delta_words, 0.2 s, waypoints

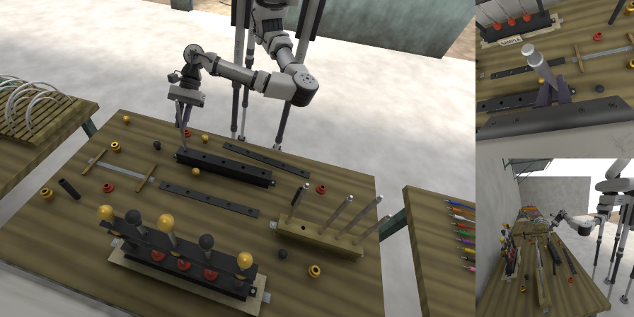R -162 551 575, -21 71 -67, -96 0 29, 12. Base. Camera 1556, 4 78 62, 100 -5 0

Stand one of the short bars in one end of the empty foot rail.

R right 1 down 2 away 1 tipaway 0 close 12 B500500500
